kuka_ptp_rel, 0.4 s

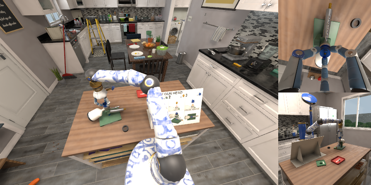R joints 2 58 76 77 -55 86 -101, 494 318 193, 0 -1 -100, -98 17 0, 30, tips 0 -22 147, 21 12 146, -20 12 147. Torso joints 578. Base. Head -10 45. Camera 20 137 745, 70 -12 -71, -17 -98 0

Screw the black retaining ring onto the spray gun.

PTP_REL {A1 6.04, A2 -3.91, A3 5.21, A4 6.85, A5 -0.17, A6 -2.80, A7 2.49}
GRIP(61.7)
SET_thumb({thumb_x 0.0, thumb_y -17.0, thumb_z 0.1})
SET_index({index_x 11.9, index_y 7.0, index_z 0.1})
SET_middle({middle_x -12.2, middle_y 7.4, middle_z 0.0})
